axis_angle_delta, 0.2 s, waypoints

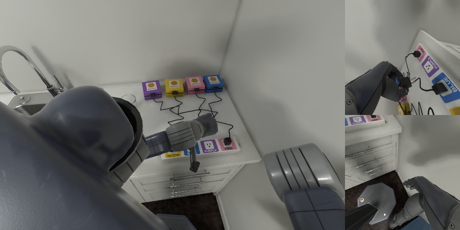R 214 -195 59, -45 28 -84, 89 10 -44, 96, tips 15 -12 123, 21 106 124, 4 106 125, -13 107 122, -28 104 102. L 407 243 154, 33 52 -79, -87 50 -4, 10, tips 15 -31 124, 16 -66 125, 6 -45 63, -10 -42 56, -22 -42 51. Base. Head 48 51. Camera 84 58 677, 42 47 -78, 74 -67 0

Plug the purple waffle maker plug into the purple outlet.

right position: 0.0 0.0 0.0
left position: 1.6 -2.5 -2.0; rotation: 0.87 -0.47 -0.17 12.2; gripper: 0.0; thumb: 0.2 -2.0 -0.7; index: 0.3 2.0 -0.7; middle: 0.0 0.1 0.1; ring: 0.0 0.0 0.0; little: 0.1 0.1 0.1
base: 0.0 0.0 0.0
head: -0.1 0.0
